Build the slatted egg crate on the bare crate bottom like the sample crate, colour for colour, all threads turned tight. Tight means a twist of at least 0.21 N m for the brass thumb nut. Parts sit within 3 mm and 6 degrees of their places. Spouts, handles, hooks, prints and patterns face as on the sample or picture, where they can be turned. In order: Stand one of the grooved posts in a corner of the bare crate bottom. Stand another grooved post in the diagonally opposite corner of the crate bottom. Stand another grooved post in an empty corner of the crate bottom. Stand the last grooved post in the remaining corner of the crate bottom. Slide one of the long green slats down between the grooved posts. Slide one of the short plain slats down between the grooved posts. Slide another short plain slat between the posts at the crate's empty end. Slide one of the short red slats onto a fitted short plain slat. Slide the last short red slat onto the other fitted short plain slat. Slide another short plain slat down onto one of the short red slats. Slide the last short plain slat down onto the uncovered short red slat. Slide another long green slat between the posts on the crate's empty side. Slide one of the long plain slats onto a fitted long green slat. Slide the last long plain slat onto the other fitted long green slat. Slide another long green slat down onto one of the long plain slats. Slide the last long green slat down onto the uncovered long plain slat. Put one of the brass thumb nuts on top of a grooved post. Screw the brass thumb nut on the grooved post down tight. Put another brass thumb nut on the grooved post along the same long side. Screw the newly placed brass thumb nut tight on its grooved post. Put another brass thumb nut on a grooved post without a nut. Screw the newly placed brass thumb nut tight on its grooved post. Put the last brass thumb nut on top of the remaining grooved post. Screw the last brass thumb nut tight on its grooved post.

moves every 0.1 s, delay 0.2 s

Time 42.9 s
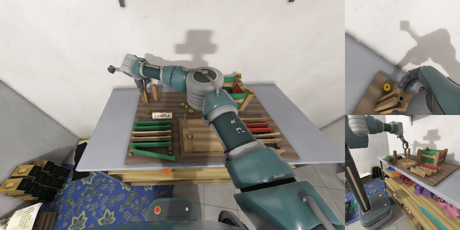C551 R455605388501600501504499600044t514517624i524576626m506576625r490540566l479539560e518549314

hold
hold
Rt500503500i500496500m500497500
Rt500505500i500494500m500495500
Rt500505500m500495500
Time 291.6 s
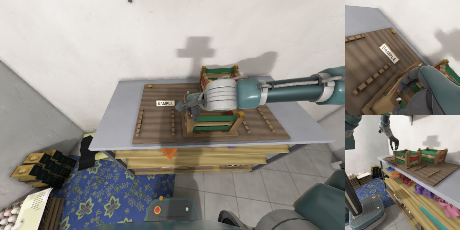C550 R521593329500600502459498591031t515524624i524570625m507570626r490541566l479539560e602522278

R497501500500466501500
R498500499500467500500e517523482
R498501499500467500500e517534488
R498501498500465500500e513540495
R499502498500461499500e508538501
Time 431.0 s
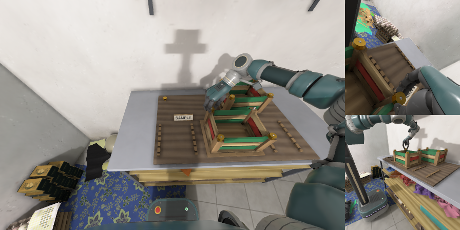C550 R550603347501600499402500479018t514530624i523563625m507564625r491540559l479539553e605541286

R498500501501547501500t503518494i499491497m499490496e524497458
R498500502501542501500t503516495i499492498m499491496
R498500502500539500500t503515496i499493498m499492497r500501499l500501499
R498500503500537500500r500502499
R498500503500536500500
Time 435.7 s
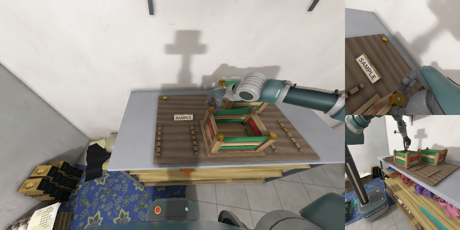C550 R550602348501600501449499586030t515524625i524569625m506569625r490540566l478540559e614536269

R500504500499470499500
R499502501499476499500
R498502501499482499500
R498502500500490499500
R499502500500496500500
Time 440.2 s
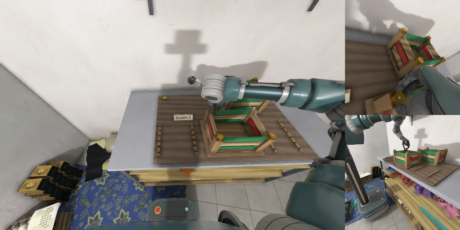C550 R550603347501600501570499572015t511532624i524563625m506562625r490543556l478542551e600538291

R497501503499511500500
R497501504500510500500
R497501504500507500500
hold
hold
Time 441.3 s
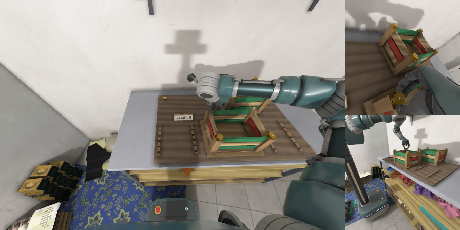C550 R550603348501600501580498560018t507530624i525563625m506563625r490543556l478542551e597539295

Rt504494500i500506500m500505500r500499501l500499501
Rt506491500i500508500m500509500r500499502
Rt505492500i499506500m500508500r500498506l501498505
Rt503496500m500503500r500499505l501499504
Rt501500500l501499506
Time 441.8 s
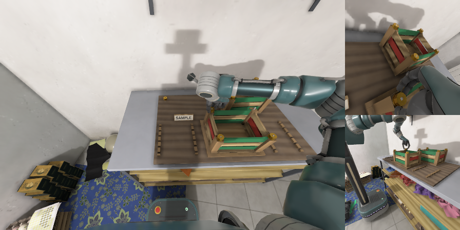C550 R550603347501600501580499559034t513522624i525571625m507572625r490542557l478541552e597539294

Rr500500502
Rr500500502l500499504
Rl500500502
R499500501r500500502l500500501
R499494501r500500502
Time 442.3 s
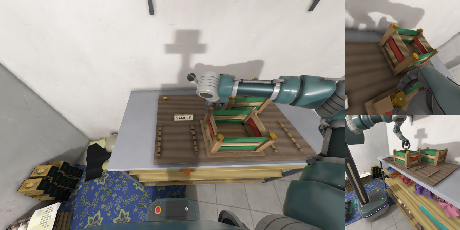C550 R550603347501600500580499559037t514521624i524573625m507573625r490541563l479539559e597539294

R497487503
R490484510500497500500r500500502
R480485518499493500500
R470491528499489500500
R463499535500485500500e484494512
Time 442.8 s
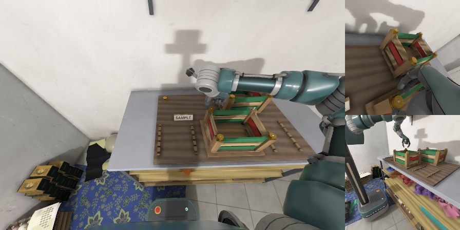C550 R546596351501600500577499563037t514521624i524573625m507573625r490541566l479539559e594536297

R461504537500483500500
R460505537501483500500
R461508537501482500500
R461510538500481500500
R461512537500481500500
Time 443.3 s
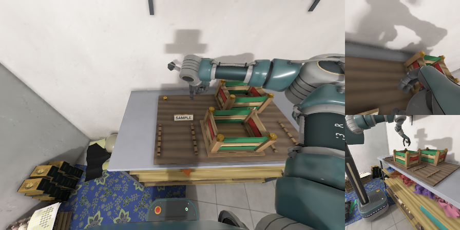C550 R526597369502600500555499584037t514521624i524573625m507573625r490541566l479539559e579536307

R461514536501481501500e483507509
R462517536501480501500
R463519536501480500500
R464522535501481500500
R464525534500481501500
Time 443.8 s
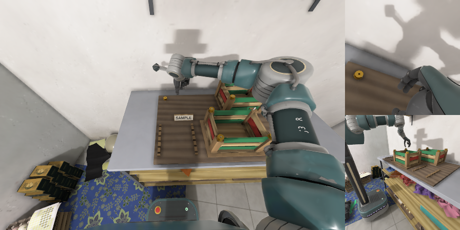C550 R506604388502600500522500598037t514521624i524573625m507573625r490541566l479539559e562542315

R466530533500482501500
R469535531501483500500
R476538524501485500500e477523503
R483537518501488500500
R490531512501491501500
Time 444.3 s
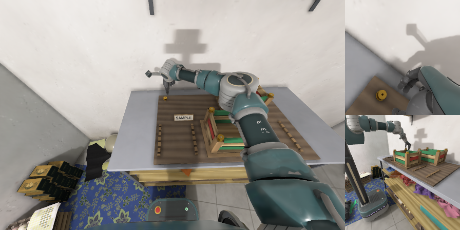C550 R489620402502600499490501599037t514521624i524573625m507573625r490541566l479539559e543556318

R495525507501494501500
R498515504501497500500
hold
hold
hold
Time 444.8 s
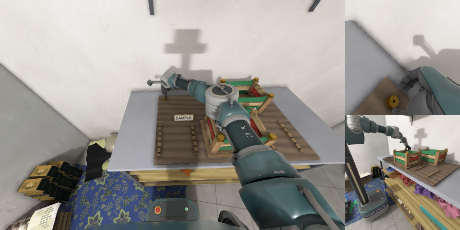C550 R486630405501600500480500598037t514521624i524573625m507573625r490541566l479539559e537563318

R500507503
R500513502
R499517502
R498517502
R498515503
R499512503
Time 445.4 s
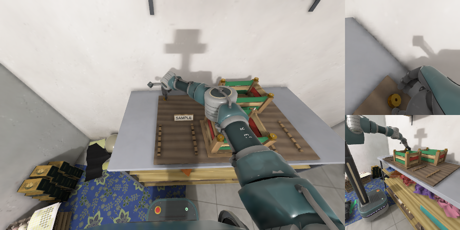C550 R487634405501600500480500598037t514521624i524573625m507573625r490541566l479539559e536566317

R499508503
hold
hold
Rt500502500i500499500m500498500
R499505502499499500500t500504500i500497500m500496500
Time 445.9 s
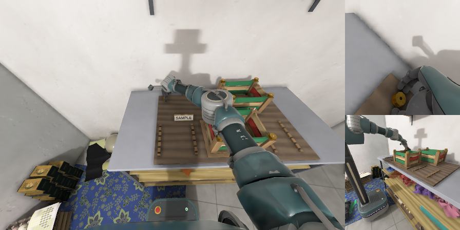C550 R487637405501600500480500598037t515520624i524573625m507573625r490541566l479539559e535568317

Rm500496500
Ri500496500m500496500
Rt500504500m500495500
Ri500496500
Rt500505500m500495500
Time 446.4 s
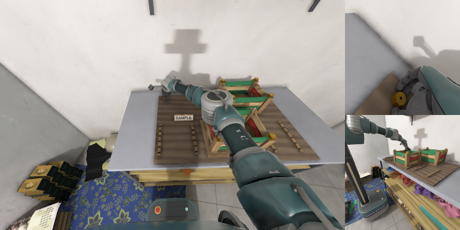C550 R487637405501600500479500598032t515522624i524569625m507569625r490541566l479539559e535568317

Ri500496500m500495500
Rt500505500i500496500m500495500
R498505503t500506500m500495500
R498504503t500507500i500496500m500495500
R498502503t500507500i500496501m500495500
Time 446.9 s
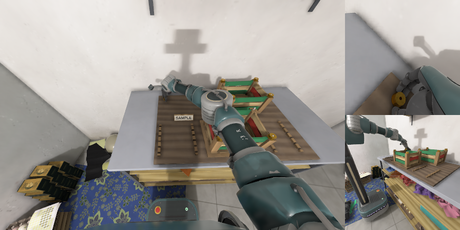C550 R487637405501600499479501598025t515523625i524564625m507562625r490541566l479539559e535568317

R499497504t500509499i500496500m500495500
R499490503t500504499m500500499
R501477502501497500500t501509498m499496498r500500499e527479504
R505468499500494500500t502514496i499495498m499493496r500500497l500500498
R516463494500490500500t502518495i498493497m499491496l501500497
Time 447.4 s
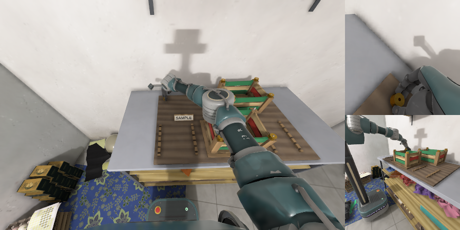C550 R487634405501600500478501598020t514525625i524561626m507559626r490541566l479539559e538564317

R526464489500486500500i498492497r500500497
R535468485500484500500r500500497l501501497
R539474482499482500500
R541478481499481500500r499500497l500500498e560489482
R542481481499481500500r499500497l500500498e556492478
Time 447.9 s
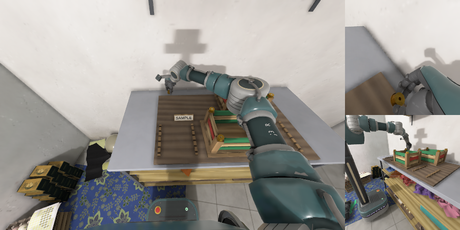C550 R499615399502600501457500590018t515527625i524561625m506559626r491541562l479540556e563554315

R544484480499481500500e553497475
R545487480499480500500r500501497l500501498e548501474
R545490479499479500500e544505472
R545490479499479500500e538504474
R546491480499480500500t501515496r500501499l500501498e534503474
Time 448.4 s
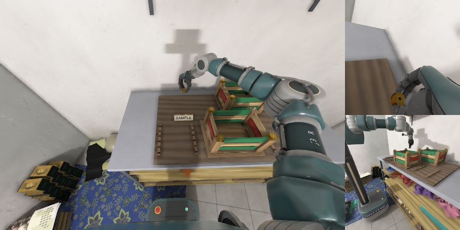C550 R523605388502600500428501569018t515527625i524561625m506559626r490541558l478541553e585552305

R545493479499480500500e530504475
R545494479499479500500e527502475
R546494479499479500500r500501499
R546494479499479500500
R546495479499480500500
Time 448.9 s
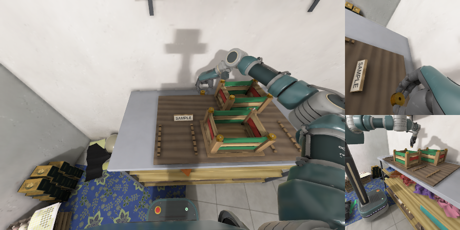C550 R548600376502600500407502538018t515527625i524561625m506559626r490542557l478542551e598554294

R547496479499480500500
R547497479499480500500
R547499478499481500500e511497488
R547499478499481500500e510494488
R547500478499482500500
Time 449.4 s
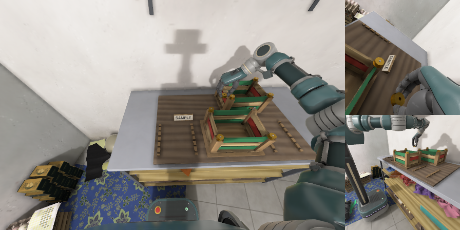C550 R573597364501600500400501502018t515527625i524561625m506559626r490543556l478542550e603553288

R546501479499483500500
R541502481499485499500
R536504483499488499500
R527506487499491499500
R518507491499494500500
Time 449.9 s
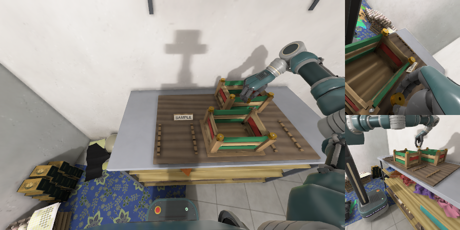C550 R597595352501600499404501471018t515527625i524561625m506559626r490543556l478542550e605551286

R507505496
R501503500500499499500
hold
hold
hold
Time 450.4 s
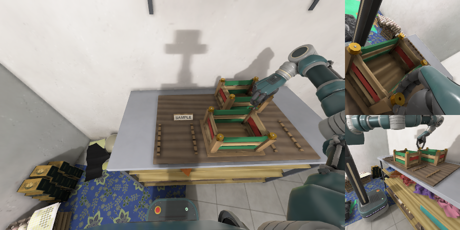C550 R605597349501600499407501464018t515527625i524561625m506559626r490543556l478542550e606552285

R498501500
R498501500499500501500t500515496i499491497
R497502499499500502500
R496503499500500503500
R497503498500500503500
R498503499
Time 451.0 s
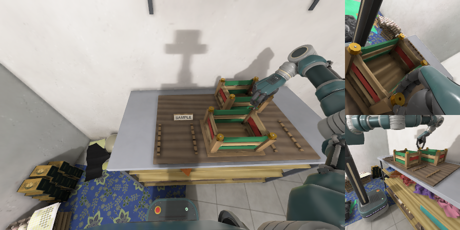C550 R604597349499600498407499464018t513527624i524561625m506559626r490543556l478542550e606552285

R498504500500500501500
R498506501
R498507500
R498507500
Rt503515496
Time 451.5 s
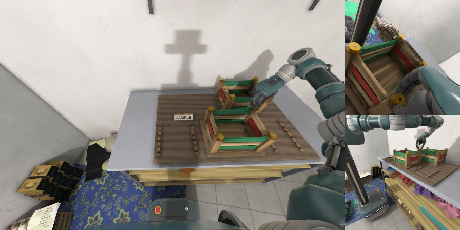C550 R604599348496600499407496464017t513528624i524561625m506559626r490543556l478542550e606554285

hold
hold
R498504501500500497500
R497507501500500495500t502514497
R497506500500500496500
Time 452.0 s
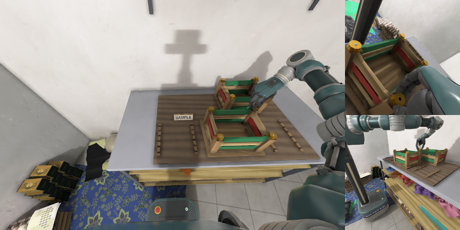C550 R604601348497600498407497464018t514527625i524561625m506559626r490543556l478542550e606554285

R498504500t502513497
Ri498493498m500493497
R499503501500501500500i498494498e502498496
R499503501500507500500m500494498e506497493
R499503501500516500500t501513497
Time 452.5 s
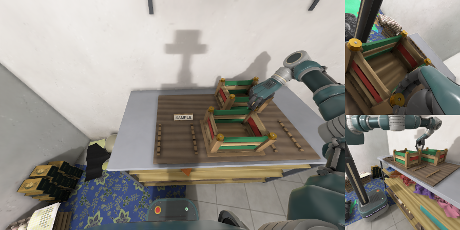C550 R603602348501600499407501464018t515526625i524560625m506558625r490543556l478542550e607554284

R500502501499526500500i499494498
R500502501499534500500
R500503501500542500500t502512497
R500503501501547500500i499495498m500495497
R500502501500550500500m500495498
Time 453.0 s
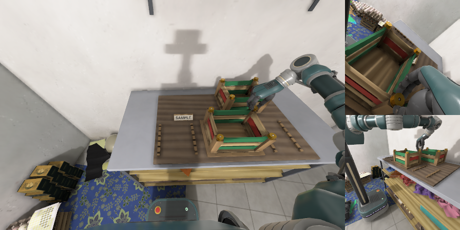C550 R604603349501600498400501506018t514526625i524560625m506558625r490543556l478542550e614554271

R500502501500550500500m500494497
R500502501501548500500t503515497i499493498m499492497
R500502501501546501500t504517496i498492498m499491496
R500502501500543501500
R500502501500541500500t503515496
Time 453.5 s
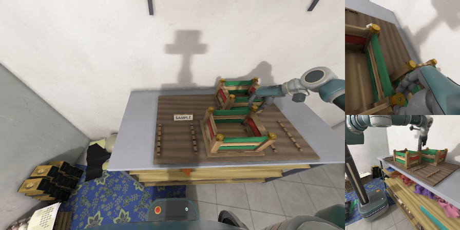C550 R604603349501600500442501581018t513527625i524561625m506559625r490543556l478542550e621552250

R500502501500540500500t502514496
R500501500500540500500t502513497i499493498m500493497
R500502500500540500500t502512497
R500502500499543500500
R499502499499547500500m499494497e498500515
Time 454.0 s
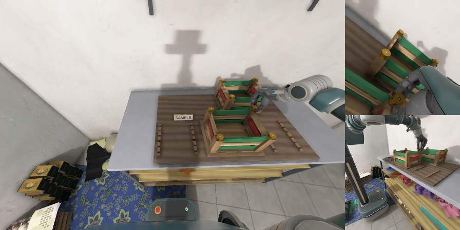C550 R605603349501600501514499599018t514527625i523561625m507558625r490543556l478542550e622552247

R498502499499549500500t501511498
R498502499499550500500
R498502499499551500500e491503531
R497502499499551500500
R498502499499550500500
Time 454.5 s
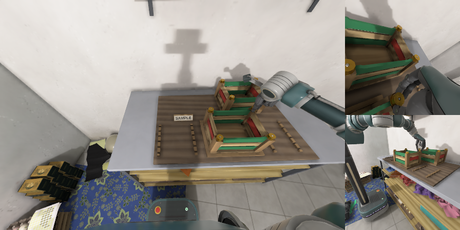C550 R605603348501600500585499552018t514527625i523561625m506558625r490543556l478542550e617554264

R498501499500550500500t501510498i499494498m500495498e485502530
R498501500500547500500e487487525
R498502500499542500500t501510498i499495498m500496499l500500501
R498501500500537500500t501509498r500500501
R498502501500533500500i499496499m500497499e490474512
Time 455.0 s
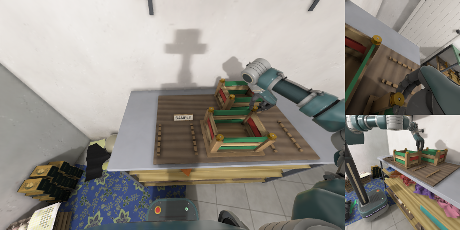C550 R605603347502600500594498466018t514526625i523561625m506558625r490543556l478542550e608551282

R498502501500529500500e491478510
R498502501500523500500t502509498l501499501e495488504
R498503501500516500500
hold
R499502501499502500500e504499495
